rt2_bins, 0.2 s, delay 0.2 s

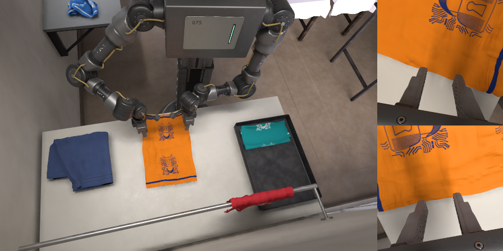R 322 -300 874, 14 8 -99, 98 13 15, 38. L 291 -81 873, 15 -4 -99, -98 -15 -15, 38. Base. Camera 824 -180 2089, -40 9 -91, 6 100 7

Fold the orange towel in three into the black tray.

0 130 130 127 125 130 128 166 130 127 127 131 132 128 166 128 128 128
